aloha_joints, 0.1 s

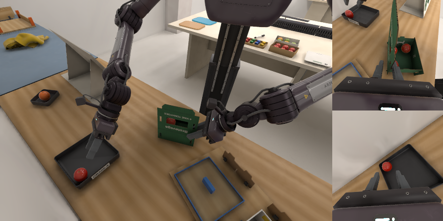R joints 21 45 -40 81 -10 -45 -73, 628 -367 890, 65 -24 -72, -65 -67 -37, 47. L joints 41 27 -69 82 -48 -4 -150, 442 -69 886, 0 -70 -71, -100 1 0, 24. Torso joints 855. Base. Camera 848 -42 1373, -69 -22 -69, -32 95 2
[0.709, 0.463, -1.209, 1.431, -0.838, -0.074, -2.620, 0.22, 0.370, 0.783, -0.698, 1.409, -0.182, -0.787, -1.270, 0.43, 0.855, 0.000, 0.000, 0.000]

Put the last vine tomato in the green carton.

[0.709, 0.463, -1.209, 1.432, -0.838, -0.075, -2.620, 0.22, 0.376, 0.779, -0.700, 1.395, -0.174, -0.772, -1.271, 0.43, 0.855, 0.000, 0.000, 0.000]
